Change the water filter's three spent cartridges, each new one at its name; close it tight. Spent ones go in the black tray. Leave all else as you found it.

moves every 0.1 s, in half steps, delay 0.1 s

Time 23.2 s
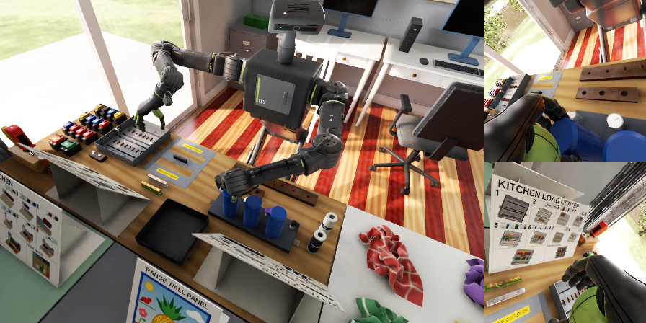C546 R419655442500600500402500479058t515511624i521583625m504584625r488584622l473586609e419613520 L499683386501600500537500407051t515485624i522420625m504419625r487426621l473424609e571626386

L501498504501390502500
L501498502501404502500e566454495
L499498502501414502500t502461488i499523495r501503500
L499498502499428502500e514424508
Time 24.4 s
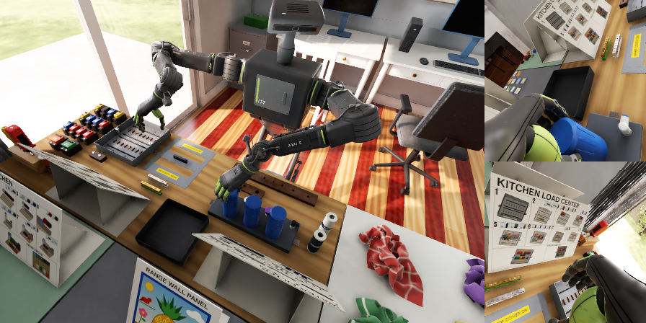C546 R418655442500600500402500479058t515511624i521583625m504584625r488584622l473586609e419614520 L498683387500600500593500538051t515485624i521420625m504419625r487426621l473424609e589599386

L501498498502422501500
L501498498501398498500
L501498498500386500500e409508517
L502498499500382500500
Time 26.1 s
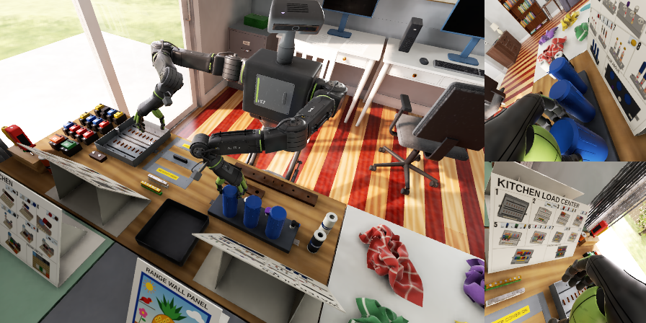C546 R418655442500600500402500479058t515511624i521583625m504584625r488584622l473586609e419613520 L497682385500600500403500524051t516486624i522420625m504419625r487427621l473424609e547621399

L504500501500506500500t500502500i500498500m500498500r500498500l500497500
L502500501500506500500t500504500i500496500m500495500r499495500l500495500
L502498501500506500500t499510499i500490500m500490500r500487500l500487500
L502498501499514502500t498510500i499490500m500493500r500488500
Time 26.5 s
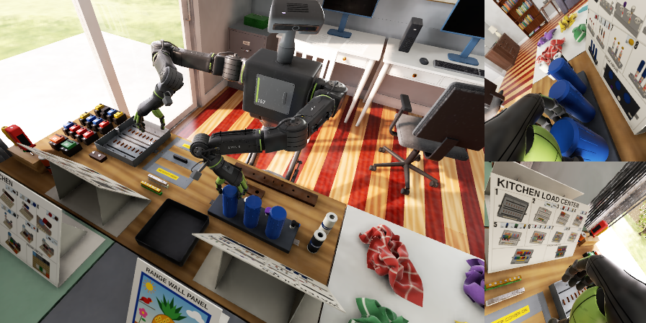C546 R419655442500600500402500479058t515511624i521583625m504584625r488584622l473586609e419613520 L497683385500600501404500527058t517490624i522417625m504416625r487423621l473421609e547621399

L502498501499552502500t498504500i499497500m500499500e519498484
L500498500499594502500t499499500r500497500l500498499
L501496502499614502500t500497500i500503500e549460470
L503496503498616499500t500498500r500499500
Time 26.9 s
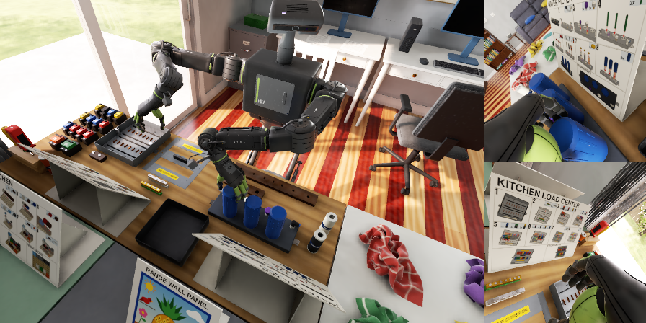C546 R418655442500600500402500479058t515511624i521583625m504584625r488584622l473586609e419613520 L497683386499600501428499570069t515496624i521412625m504412625r487413621l473412609e552619395

L503498503498616499500i500501500
L501498504500614500500t500499500
L503498505499614502500
L503498503499614502500e598488472
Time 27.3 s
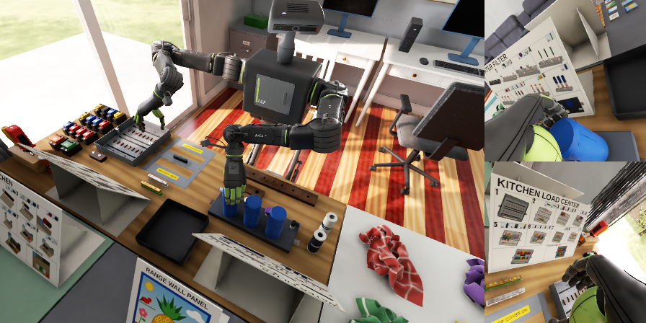C546 R419655442500600500402500479058t515511624i521583625m504584625r488584622l473586609e419613520 L497683386500600500509500600067t515494624i521413625m504413625r487412621l473414610e567612388

L505498503500616500500
L505496503500612500500e588494486
L504496501501594502500
L502496499501576502500
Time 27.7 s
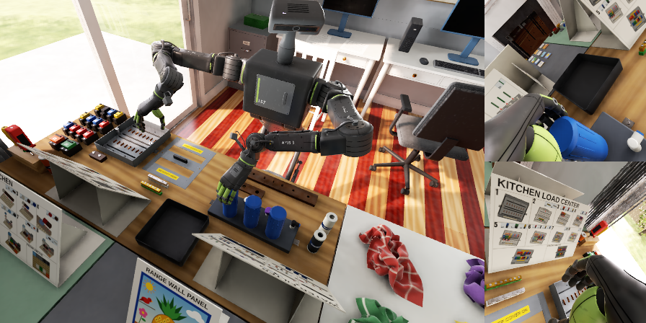C546 R419655442500600500402500479058t515511624i521583625m504584625r488584622l473586609e419613520 L498683387501600500581499559067t515494624i521413625m504413625r487412621l473414610e587610384

L504500499502568501500
L502498499501564502500
L503496497499560502500
L505496497499558502500
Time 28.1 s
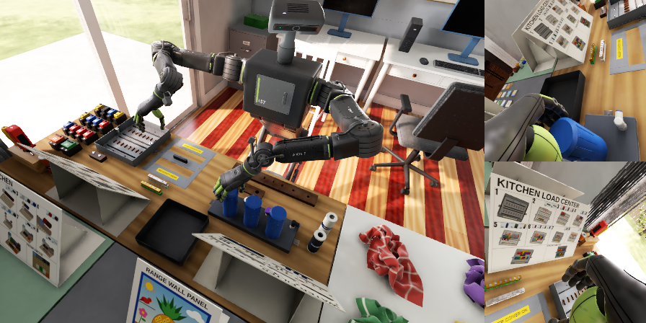C546 R418655442500600500402500479058t515511624i521583625m504584625r488584622l473586609e419613520 L498683387500600500599500512067t515494624i521413625m504413625r487412621l473414610e594610383

L504498499499558502500e508560494
L504500499500562500500
L504500499500572500500
L504498501499580502500
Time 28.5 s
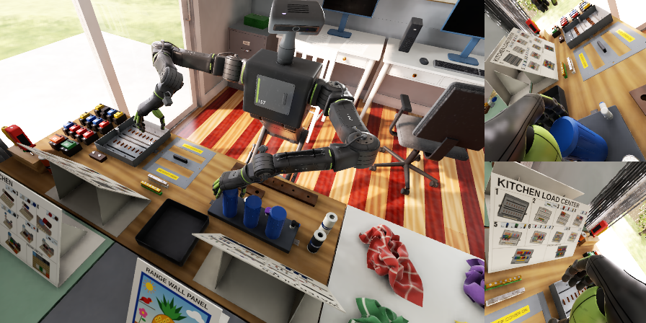C546 R419655442500600500402500479058t515511624i521583625m504584625r488584622l473586609e419614520 L498683387500600501594500467067t515494624i521413625m504413625r487412621l473414610e595620382

L504500501498590499500
L504498499498606499500
L502498499500614500500e384514525
L502498499499616502500
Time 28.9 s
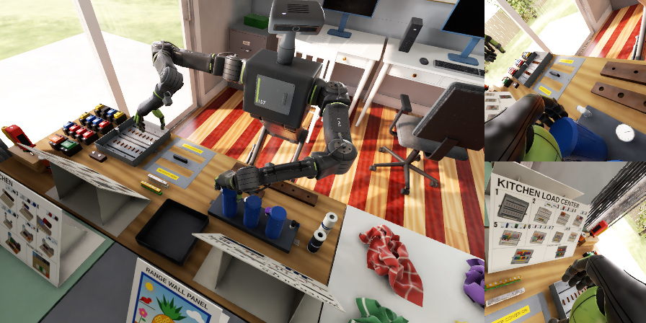C546 R419655442500600500402500479058t515511624i521583625m504584625r488584622l473586609e419614520 L499683386500600500548501412067t515494624i521413625m504413625r487412621l473414610e582629384

L502498501498618501500
L502500501496618499500e374484562
L502498501497586497500
L502494499497538497500
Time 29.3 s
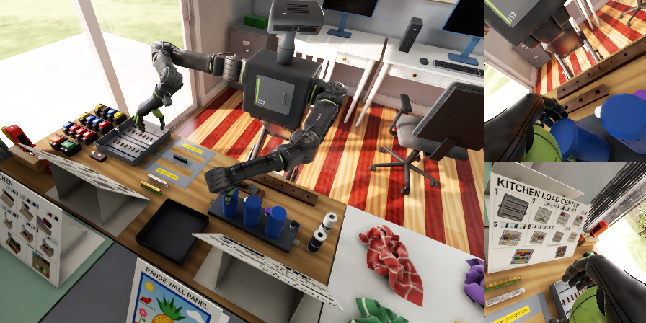C546 R418655442500600500402500479058t515511624i521583625m504584625r488584622l473586609e419614520 L498683386499600502465501406067t515494624i521413625m504413625r487412621l473414610e556629393

hold
L505498497498502499500
hold
hold
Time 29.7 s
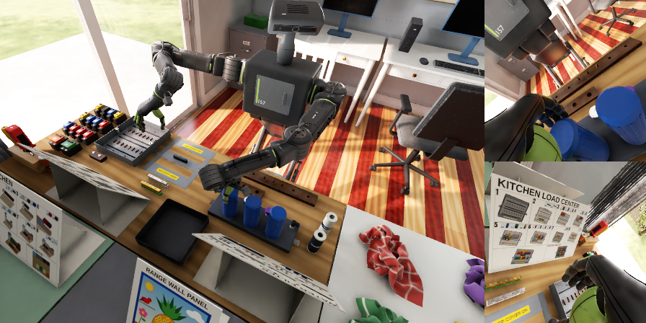C546 R419655442500600500402500479058t515511624i521583625m504584625r488584622l473586609e419614520 L499683386500600501457501410067t515494624i521413625m504413625r487412621l473414610e550628396

Lt500498500i500501500m500501500r500501500
Lt500494500i500505500m500505500r500505500l499501499
Ll499501499
Lt500494500i500505500m500505500r500505500l499500499
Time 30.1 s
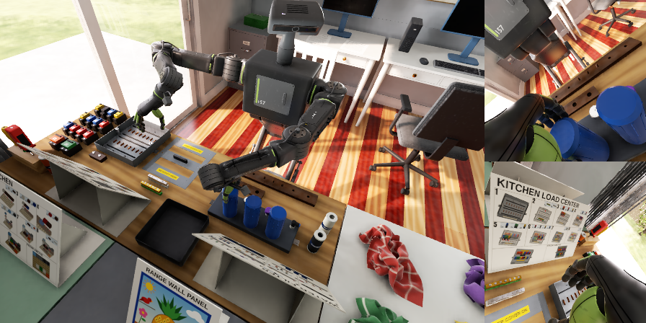C546 R418655442500600500402500479058t515511624i521583625m504584625r488584622l473586609e419614520 L498683386500600501457501410061t515491624i521415625m504415625r487415621l473416611e550628396

Lt500499500i500501500m499500500r500506500l499500498
Lt500491500i500504500m500502500l499502498
Lt501480498i500509499m500504499
Lt502470494i500514498m500507498
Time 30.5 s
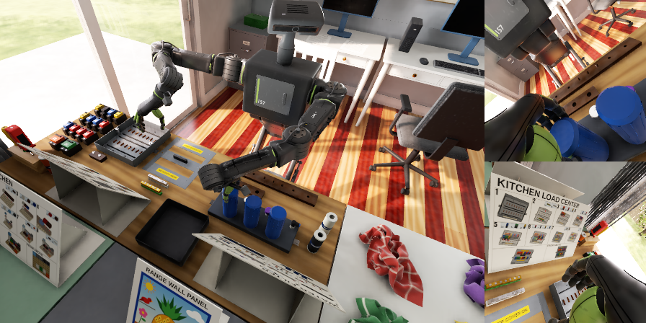C546 R418655442500600500402500479058t515511624i521583625m504584625r488584622l473586609e419614520 L498683386500600501457501410055t515488624i521418625m504418625r487421621l472419609e550628396

Lt502474495
L505498503498468499500i499514499m500508499r500503500l500503500
L505498505498420499500t502480497i499511499m501507499
L505498505498392501500t501484498i499510499m501506500e610508444
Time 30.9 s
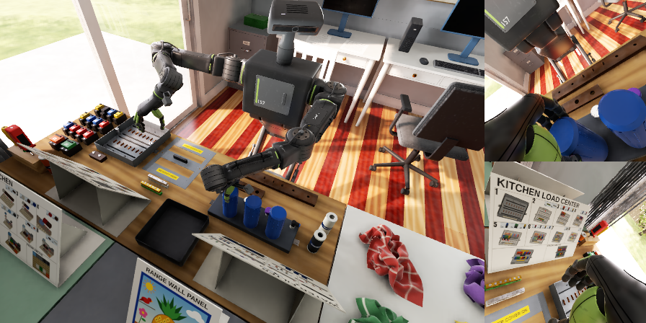C546 R418655442500600500402500479058t515511624i521583625m504584625r488584622l473586609e419614520 L498683386500600499473499404052t515486624i521419625m503418625r487423622l472421609e553628395

L505498505499382502500t501487499i499508500m501505500
L503498505501380502500t501490499i499506500m500504500e626498461
L501498502501380502500t502492499i499505500m500503500
L501498502501390502500e595476484
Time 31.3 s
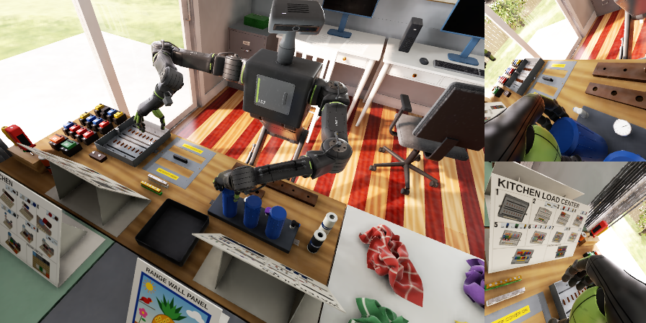C546 R419655442500600500402500479058t515511624i521583625m504584625r488584622l473586609e419613520 L498682386501600499557498418054t514487625i521418626m504418625r487425622l472423609e578629384

L501498502501406502500e569460491
L501498502499416502500t501491499i500506499m500504499
L499498502499424502500t501490499i500507499e529444501
L499498502499434502500t501489499
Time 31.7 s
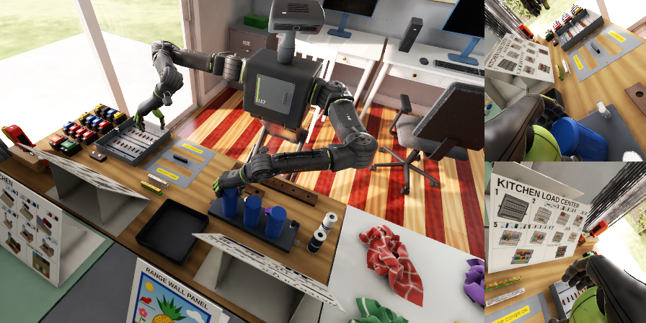C546 R418655442500600500402500479058t515511624i521583625m504584625r488584622l473586609e419613520 L498682387501600499596499473054t515487624i521419625m504418625r487425622l472423609e594621382

L502498501499440502500
L501498502502442501500e497476503
L501500502502436501500e499520498
L502500501500426500500e493556494
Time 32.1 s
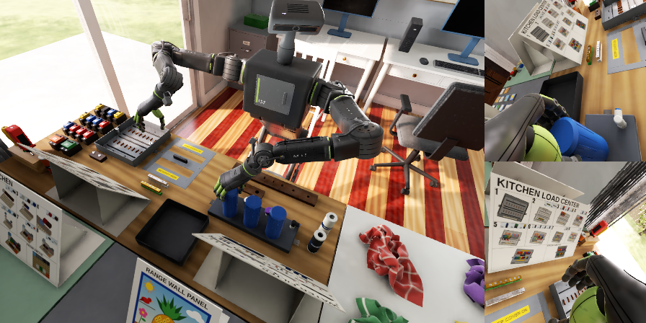C546 R418655442500600500402500479058t515511624i521583625m504584625r488584622l473586609e419614520 L498683387501600500598499518054t515487624i521419625m504418625r487425622l472423609e595611383

L501498498499418502500e476560496
L501498498500406500500
L501498498500390500500
Re500502500 L501498498500382500500e401506515
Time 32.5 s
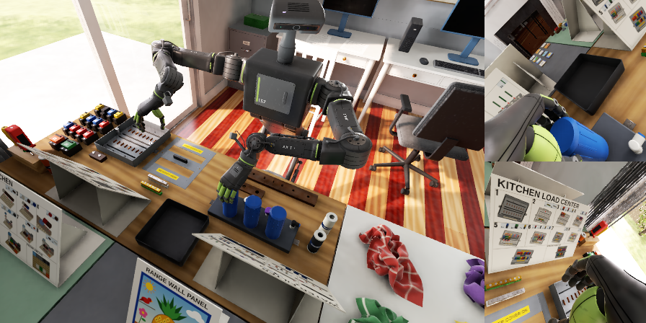C546 R419655442500600500402500479058t515511624i521583625m504584625r488584622l473586609e419613520 L497682387500600500566500575054t516487624i522419625m504418625r487425622l472423609e590621383

L501498498500382500500e392496525
L501498496498382499500
Re500502500 L503500497500382500500e399494538
L504500499500382500500e403458547
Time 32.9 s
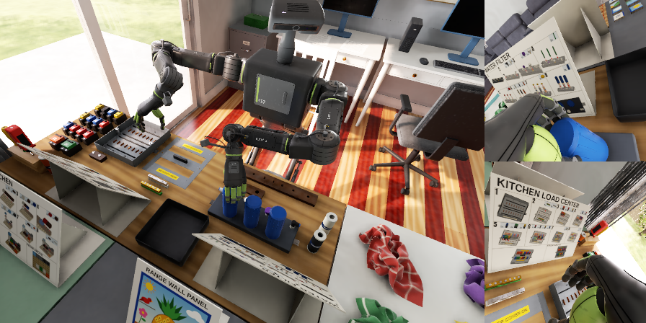C546 R418655442500600500402500479058t515511624i521583625m504584625r488584622l473586609e419613520 L497682386499600500473500596054t514488624i521419625m504419625r487425622l472423609e564622389

L502498499500380500500
L505498497502380501500e429518541
L507498498502382501500e442508540
L504498499502418501500t504489499
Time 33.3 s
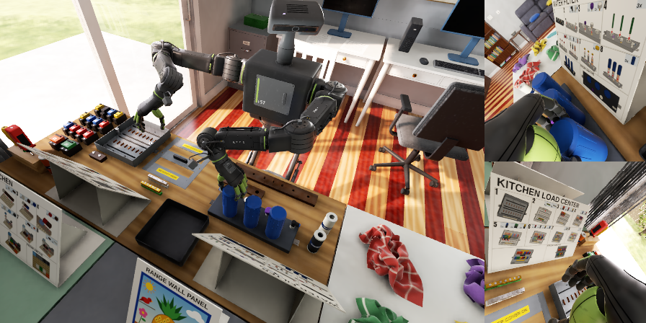C546 R418655442500600500402500479058t515511624i521583625m504584625r488584622l473586609e419614520 L497682385500600499413500549054t514487624i521419625m503419625r487425622l472423609e551621396

L504498501502464501500
hold
hold
L502498501502502501500t502490499i499505500m501503500e497494503
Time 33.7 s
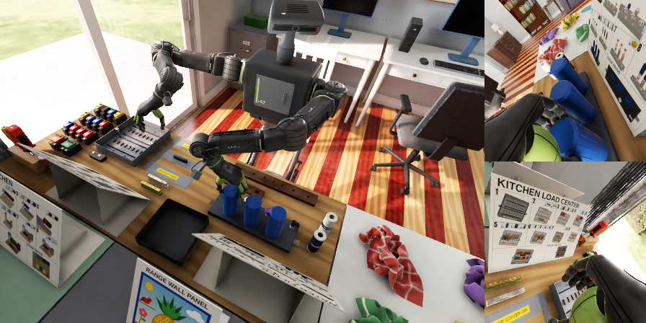C546 R419655442500600500402500479058t515511624i521583625m504584625r488584622l473586609e419613520 L497682385500600499403500524054t515487624i521419625m503419625r487425622l472423609e546621399

L502498499502504501500t501495500i500502500m500501500e495492503
L502498499502506501500t500501500i500499500m500499500
L502498499502512501500t500503500i500498500m500497500r500497500l500497500
L502498501500552500500t500505500i500496500m500495500r500495500l500495500e521502485
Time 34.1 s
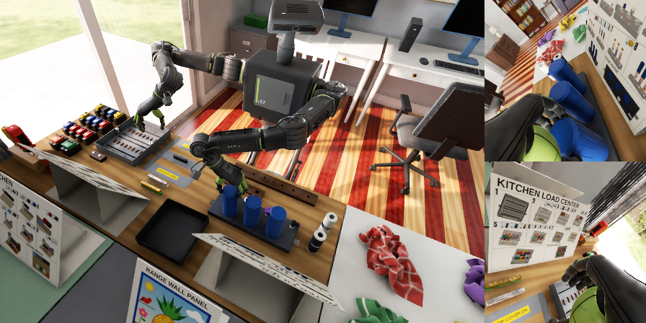C546 R418655442500600500402500479058t515511624i521583625m504584625r488584622l473586609e419613520 L497682385500600500404500528056t515489624i521418625m503418625r487425622l472422609e546620399

L501498502499594502500t500506500i500495500m500494500r500488500l501490500
L501498504499612502500m500497500e554458469
L501496504499616502500t500502500
L503496505500616500500
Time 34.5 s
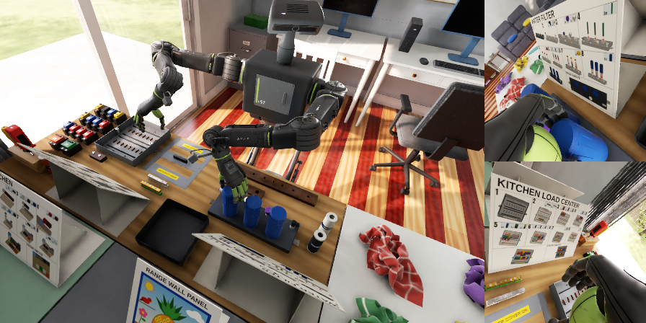C546 R419655442500600500402500479058t515511624i521583625m504584625r488584622l473586609e419613520 L497682385500600500444500583067t515494624i521413625m503412625r487413622l473412609e555616394

L503498505500616500500
L503498505500616500500l500499500
L505498505500616500500e598488472
L505498503499616502500
